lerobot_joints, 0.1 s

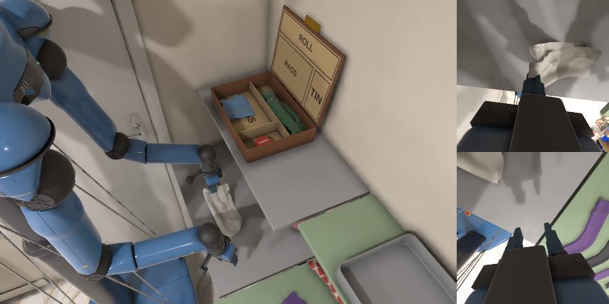R joints 4 -12 99 1 -76 -50, 405 -237 112, 21 0 -98, 69 -71 15, 46. L joints -20 8 76 1 -83 20, 455 72 98, 0 -2 -100, 0 -100 2, 3. Torso joints 840. Base. Camera 303 -669 1196, 20 63 -75, 93 -36 -5
{"right_j1.pos": 4.4, "right_j2.pos": -11.6, "right_j3.pos": 99.2, "right_j4.pos": 0.9, "right_j5.pos": -75.6, "right_j6.pos": -49.7, "right_grip.pos": 49, "left_j1.pos": -20.2, "left_j2.pos": 7.9, "left_j3.pos": 76.3, "left_j4.pos": 1.2, "left_j5.pos": -83.5, "left_j6.pos": 19.9, "left_grip.pos": 4, "t1.pos": 839.9, "forward.pos": 0.0, "left.pos": 0.0, "turn_left.pos": 0.0}

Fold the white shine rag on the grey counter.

{"right_j1.pos": 4.4, "right_j2.pos": -11.6, "right_j3.pos": 99.2, "right_j4.pos": 0.9, "right_j5.pos": -75.6, "right_j6.pos": -49.7, "right_grip.pos": 49, "left_j1.pos": -20.2, "left_j2.pos": 4.7, "left_j3.pos": 85.9, "left_j4.pos": 0.3, "left_j5.pos": -90.2, "left_j6.pos": 20.0, "left_grip.pos": 0, "t1.pos": 839.9, "forward.pos": 0.0, "left.pos": 0.0, "turn_left.pos": 0.0}
